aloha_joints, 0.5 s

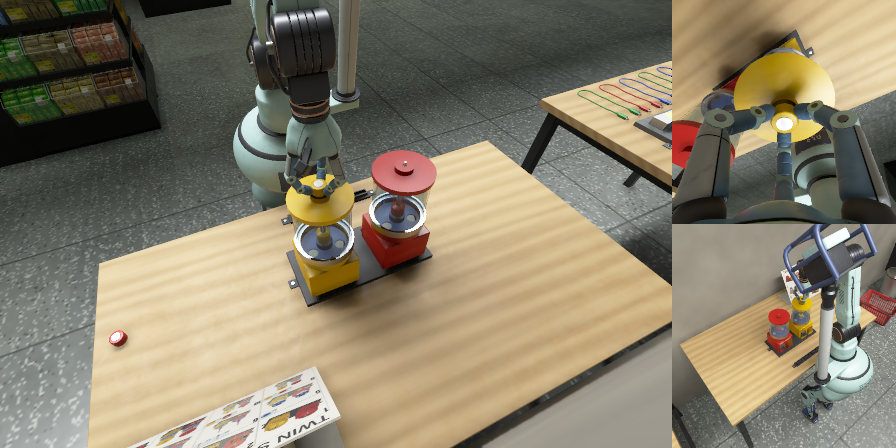R joints 8 1 122 2 50 142, 356 -46 299, 1 1 -100, -87 -49 -1, 24, tips 0 -20 144, 18 10 145, -17 10 144. Torso joints 291. Base. Camera 793 -185 718, -61 24 -76, 39 92 -3
[0.138, 0.019, 2.130, 0.034, 0.870, 2.473, 0.17, 0.000, -0.020, 0.144, 0.018, 0.010, 0.145, -0.017, 0.010, 0.144, 0.291, 0.000, 0.000, 0.000]

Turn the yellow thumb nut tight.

[0.139, 0.018, 2.129, 0.027, 0.869, 2.922, 0.18, 0.000, -0.021, 0.144, 0.019, 0.010, 0.145, -0.017, 0.010, 0.145, 0.291, 0.000, 0.000, 0.000]
